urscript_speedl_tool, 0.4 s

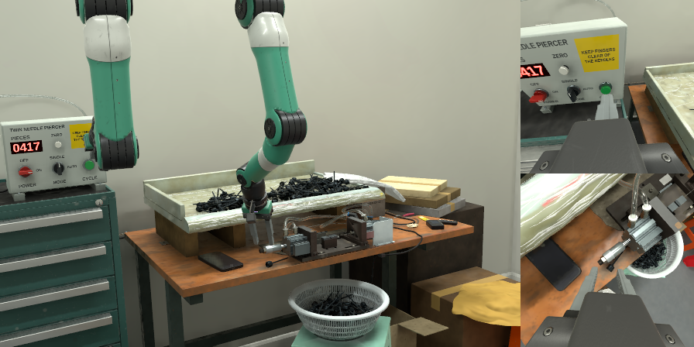R -9 500 1613, 12 91 40, 96 0 -28, 36. L -491 227 1621, -41 42 81, 89 0 45, 0. Base. Camera 587, -1 18 98, 100 4 0

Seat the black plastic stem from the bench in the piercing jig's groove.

speedl(in_tool([-0.037, 0.018, 0.096, 0.00, 0.00, 0.00]), a=5) # right
rq_move(141) # right
speedl(in_tool([0.000, 0.000, 0.000, 0.00, 0.00, 0.00]), a=5) # left
rq_move(255) # left
set_base([0.000, 0.000, 0.000])
